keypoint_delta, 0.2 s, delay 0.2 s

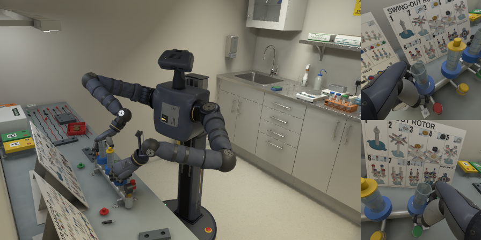R -344 687 1195, 7 91 -40, -99 0 -17, 32, tips 15 16 125, 15 81 126, 7 44 65, -10 41 57, -21 40 52. L -226 687 1018, -16 91 38, 92 -1 40, 32, tips 16 -15 124, 15 -80 126, 6 -44 64, -10 -41 57, -22 -41 51. Base. Camera 793, 1 38 93, 100 -4 0

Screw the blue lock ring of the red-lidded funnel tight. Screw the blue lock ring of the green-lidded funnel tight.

R539501491409501487449500545t502518497i501483498m500501497r499501499l500502498 L460501499559500469583500535t501484498i502519497m500499499r500498499l500499500 B500500500
